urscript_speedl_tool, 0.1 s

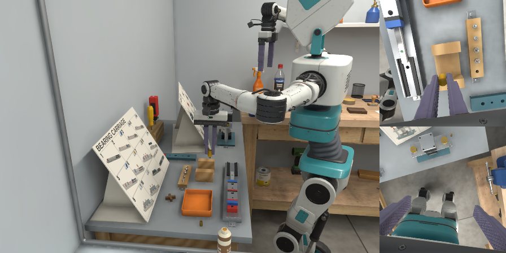R 364 236 1473, 0 100 0, 52 0 85, 128. L 74 517 1117, -1 100 0, -99 -1 13, 16. Base. Camera 623, -1 34 94, 100 2 0

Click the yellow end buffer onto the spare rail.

speedl(in_tool([0.000, 0.000, 0.000, 0.00, 0.00, 0.00]), a=5) # right
rq_move(0) # right
speedl(in_tool([0.041, -0.199, 0.030, 0.00, 0.00, 0.00]), a=5) # left
rq_move(255) # left
set_base([0.000, 0.000, 0.00])
